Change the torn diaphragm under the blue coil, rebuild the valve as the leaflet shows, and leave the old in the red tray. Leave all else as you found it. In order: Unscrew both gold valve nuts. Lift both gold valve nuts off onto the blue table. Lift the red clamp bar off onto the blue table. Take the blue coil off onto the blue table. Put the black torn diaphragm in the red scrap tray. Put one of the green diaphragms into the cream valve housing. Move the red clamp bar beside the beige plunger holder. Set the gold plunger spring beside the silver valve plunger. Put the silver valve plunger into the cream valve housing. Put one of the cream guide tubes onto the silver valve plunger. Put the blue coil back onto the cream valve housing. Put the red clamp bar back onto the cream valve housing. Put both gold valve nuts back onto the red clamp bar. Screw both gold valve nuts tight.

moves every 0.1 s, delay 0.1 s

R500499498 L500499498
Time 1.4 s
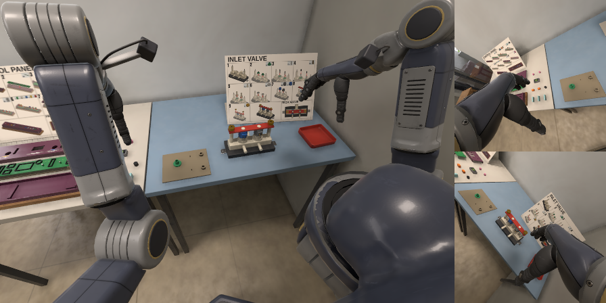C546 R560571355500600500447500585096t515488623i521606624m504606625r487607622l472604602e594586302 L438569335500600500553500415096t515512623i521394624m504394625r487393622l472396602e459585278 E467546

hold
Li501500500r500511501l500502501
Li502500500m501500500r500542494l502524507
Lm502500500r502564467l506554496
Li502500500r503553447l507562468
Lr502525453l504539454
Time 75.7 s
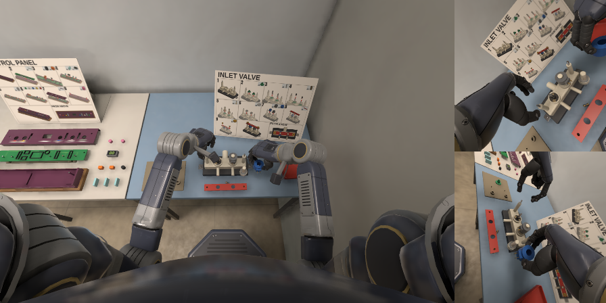C562 R532667320500600500424499565027t515524624i523567625m506566625r490542556l478542551e547628230 L484663336500600499460499408042t515482624i523424626m506424625r490460566l479461560e446629242 E500562

R510548495 L513534500501493500500
R503547498 L504526499500496499500
R500539499 L499515499500498499500
R499527499
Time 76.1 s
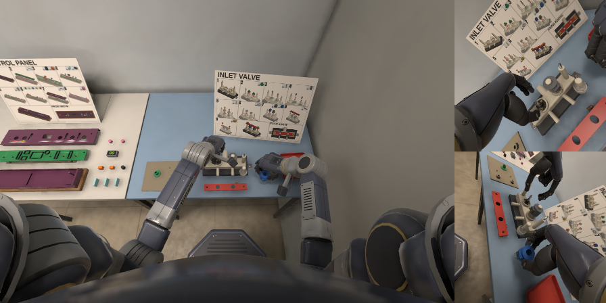C562 R537687318500600500424500565027t515524624i523567625m506566625r490543555l478542551e547628229 L489677336500600499469499405042t515482624i523424626m506424625r490460566l479461560e445629242 E500562

R500513499
R500503499
L500499499
hold
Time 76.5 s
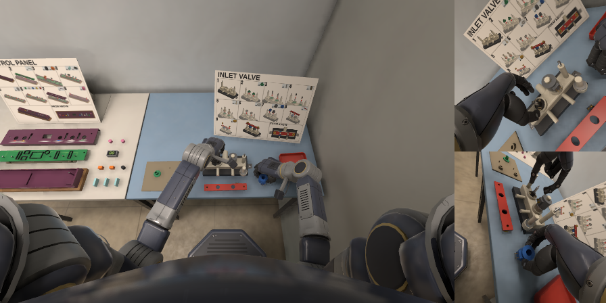C562 R537693319500600500424500565027t515524624i523567625m506566625r490543555l478542551e547628230 L489677336500600500469500405042t515482624i523424626m506424625r490460566l479461560e445629242 E500562

hold
hold
hold
R499500499
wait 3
R500499509 L500488499
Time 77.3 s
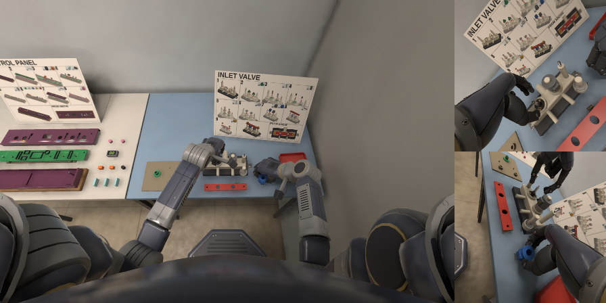C562 R536693319500600500424500565027t515524624i523567625m506566625r490543555l478542551e547628230 L489677336500600500469500405042t515482624i523424626m506424625r490460566l479461560e445629242 E500562

R501499519 L499476499
R503499530501500500500 L497472499
R503499537 L493474498t500495500i500505500m500504500
R503498541 L478483497i500506500
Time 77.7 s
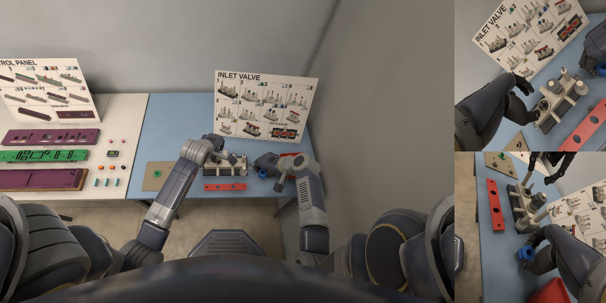C562 R537693329500600501424500565027t515524624i523567625m506566625r490543555l478542551e550629242 L488668336500600500469500405042t515482624i523424626m506424625r490460566l479461560e445629242 E500562

R503498540501500500500 L462494494t500495500i500506500m500505500
R502500531 L452499492500499500500t500496500i500505500m500505500
R501502520 L448499491t500497500
R500505510 L447499491m500501500
